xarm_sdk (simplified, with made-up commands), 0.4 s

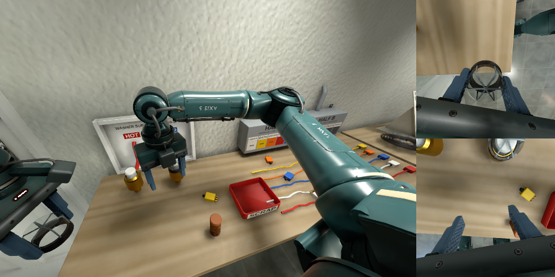R 400 -64 161, 1 0 -100, 13 -99 0, 75. L 352 162 178, 0 -1 -100, -90 44 0, 53. Base. Head -27 32. Camera 109 -40 458, 76 -38 -53, -45 -89 0
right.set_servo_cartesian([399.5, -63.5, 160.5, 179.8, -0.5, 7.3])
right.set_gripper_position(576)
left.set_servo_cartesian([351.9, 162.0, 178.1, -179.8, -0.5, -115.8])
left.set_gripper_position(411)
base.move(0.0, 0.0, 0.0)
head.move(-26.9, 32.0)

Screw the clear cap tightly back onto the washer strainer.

right.set_servo_cartesian([323.4, -122.1, 133.4, 179.7, -0.5, 3.4])
left.set_servo_cartesian([421.3, 115.1, 174.8, -180.0, -0.6, -104.5])
left.set_gripper_position(363)
base.move(0.1, 0.0, 0.0)
head.move(-26.8, 32.0)
